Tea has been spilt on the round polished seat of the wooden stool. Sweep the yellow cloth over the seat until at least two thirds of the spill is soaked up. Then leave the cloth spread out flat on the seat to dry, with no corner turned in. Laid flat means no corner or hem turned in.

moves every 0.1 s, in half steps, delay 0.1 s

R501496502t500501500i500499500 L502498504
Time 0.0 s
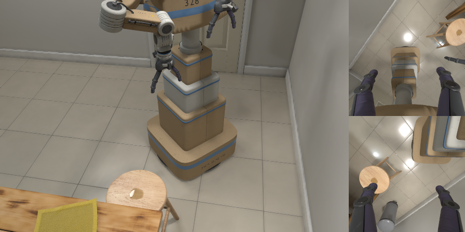C542 R483711538500600500583500556126t500426646i500574647e440619521 L547663572500600500417500444126t500575646i500426647e588585607

R487490480495494502500t500512500i500488500
R468482444485486507500e475474509
R454474417478480510500t500511500i500489500e466468513
R450470408476476511500t500507499i500490499
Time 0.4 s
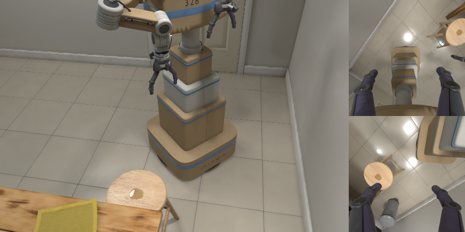C542 R479709530498600494579506561110t500436646i500563647e437617522 L547663572500600500417500444126t500575646i500426647e588585607

R448472409476476511500t500506500i500489500 L500498504
R448472409476476511500t500505500i500489500
R448472409474478511500t500506500i500488500
R448470407474476511500t500507500i500489500
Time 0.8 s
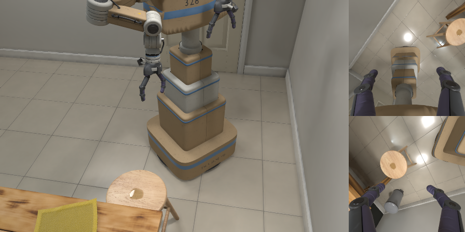C542 R469704511493597478567521572091t500444646i500551647e428614526 L547663573500600500417500444126t500575646i500426647e588585607

R448470407474476511500t500508500i500496500
R448470409474476511500t500508500i500495500
R450472408474478511500t500508500
R448472407474476511500t500497500i500498500
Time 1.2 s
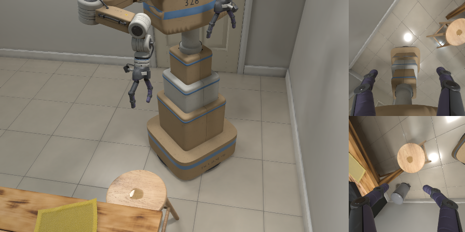C542 R458698491491592461552538577074t500453646i500543647e418615531 L547663573500600500417500444126t500575646i500426647e588585607

R448472409476476511500t500505500i500485498
R448470409474476510500t500502500i500499500
R450472408474478510500
R448472409474478510500t500503499i500501500
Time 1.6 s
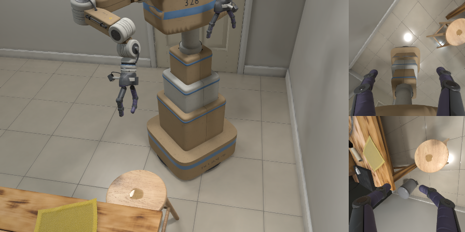C542 R447693471493584446536553577062t500457646i500536646e410618537 L547663573500600500417500444126t500575646i500426647e588585607

R448470407474476510500t500502500i500503500
R448470407474476510500i500502500
R448470407474476511500
R450470408474476510500
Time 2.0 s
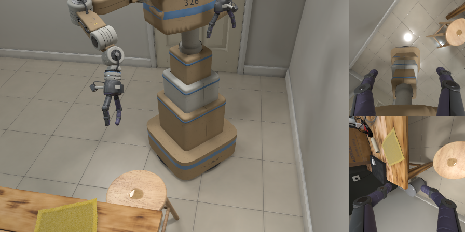C542 R436688451497573432519567572064t500459646i500540647e406621542 L547663573500600500417500444126t500575646i500426647e588585607

R449470406474476510500
R447470405474476510500
R447468405474476510500
R448470409474476510500
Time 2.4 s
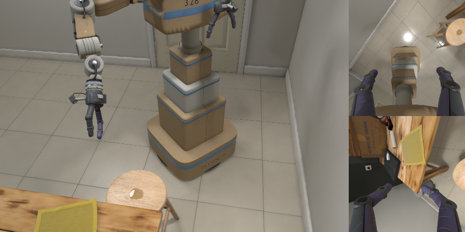C542 R425683431505561421503579562065t500459646i500540647e408621540 L547663573500600500417500444126t500575646i500426647e588585607

R464476435480482509500
R487484471
hold
R503494503497500499500
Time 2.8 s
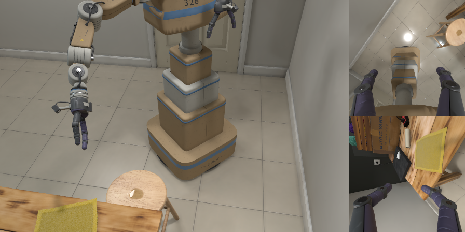C542 R419680419510554416493584553065t500459646i500540647e416623533 L547663572500600500417500444126t500575646i500426647e588585607

hold
hold
hold
hold
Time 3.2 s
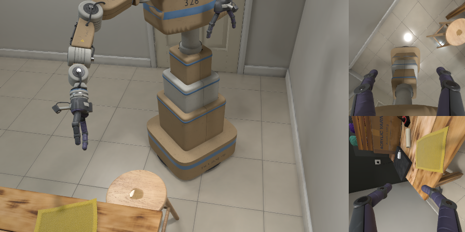C542 R419680419511553416493585552065t500459646i500540647e416624533 L547663573500600500417500444126t500575646i500426647e588585607

R501494506
R502492510
R502490510
hold
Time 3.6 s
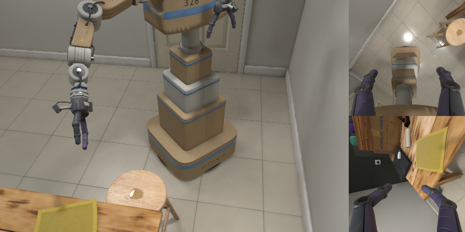C542 R419679420511553416494585552065t500459646i500540647e415623533 L547663573500600500417500444126t500575646i500426647e588585607

hold
hold
R502496505 L502500504
R502504505e505514496 L502506504e491500504
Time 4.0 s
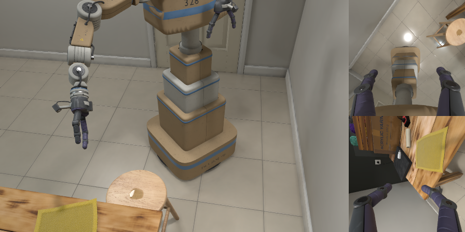C542 R419679420511553416494585552065t500459646i500540647e415623534 L547663573500600500417500444126t500575646i500426647e588585607

R501516506e505530496 L500518504e489504509
R500530504e503546497 L500532504e491524504
R500540504e505554496 L501542502e497544497
R502552504e506560495 L502554504e500556491
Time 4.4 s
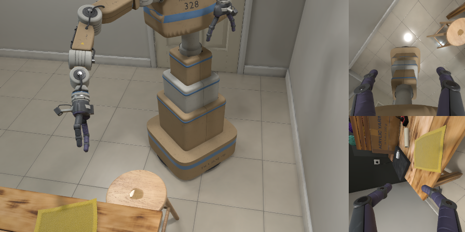C542 R419686420511553416494585552065t500459646i500540647e414631534 L547670572500600500417500444126t500575646i500426647e588590608

R502548504e506558495 L502552504e499552492
R502542504500500500500e506552495 L502544504e498546495
R500538504e505550496 L500540504e498548495
R500538504e505550496 L500540504e499552492
